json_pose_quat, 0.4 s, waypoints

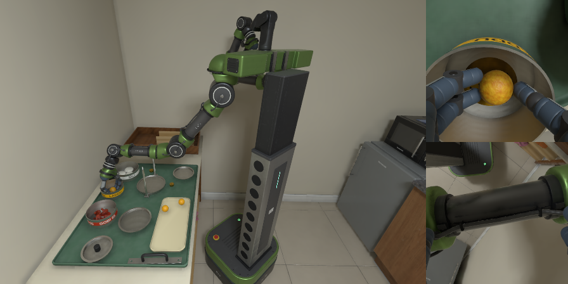R 276 -196 1514, 0 0 -100, 100 0 0, 126, tips 0 -75 146, 12 74 147, -12 74 147. L 449 706 871, 0 0 -100, -26 97 0, 30, tips 0 24 146, 12 -23 147, -12 -23 147. Base. Camera -605 895 1697, 65 -59 -48, -66 -75 3
{"right": {"position": [0.276, -0.196, 1.514], "rotation": [0.001, -0.707, -0.707, 0.002], "gripper": 0.126, "thumb": [0.000, -0.075, 0.146], "index": [0.012, 0.074, 0.147], "middle": [-0.012, 0.074, 0.147]}, "left": {"position": [0.449, 0.706, 0.871], "rotation": [0.001, -0.131, 0.991, 0.001], "gripper": 0.030, "thumb": [0.000, 0.024, 0.146], "index": [0.012, -0.023, 0.147], "middle": [-0.012, -0.023, 0.147]}, "base": [0.000, 0.000, 0.000]}

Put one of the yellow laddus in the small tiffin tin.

{"right": {"position": [0.276, -0.196, 1.513], "rotation": [0.001, -0.707, -0.707, 0.001]}, "left": {"position": [0.448, 0.705, 0.894], "gripper": 0.036, "thumb": [0.000, 0.027, 0.146], "index": [0.012, -0.026, 0.147], "middle": [-0.012, -0.027, 0.147]}}
